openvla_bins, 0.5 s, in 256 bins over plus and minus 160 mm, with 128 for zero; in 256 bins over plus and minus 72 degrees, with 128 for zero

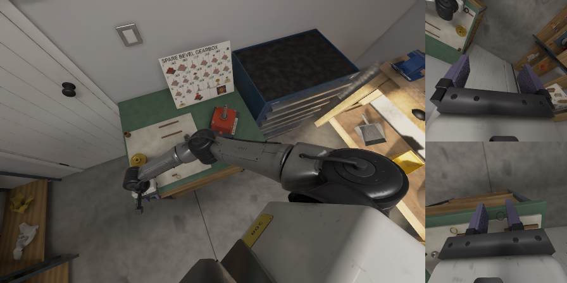R -294 269 694, 13 69 71, -93 33 -16, 35. L -510 170 141, 0 37 93, -71 65 -26, 94. Base. Head -45 68. Camera 1627, 0 -37 -93

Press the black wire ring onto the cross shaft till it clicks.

126 129 139 129 128 128 96 128 128 128 128 128 128 255 128 128 128 128 128
